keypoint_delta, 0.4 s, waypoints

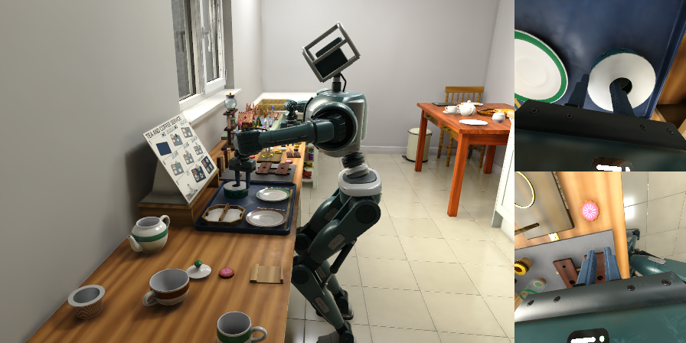R 174 540 2034, 0 100 0, 99 0 -15, 15. L -74 611 1591, 0 100 2, -92 -1 40, 37. Base. Camera 1411, -1 33 95, 100 2 0

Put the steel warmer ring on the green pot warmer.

R500500500 L500501500489500505511500495 B500500500
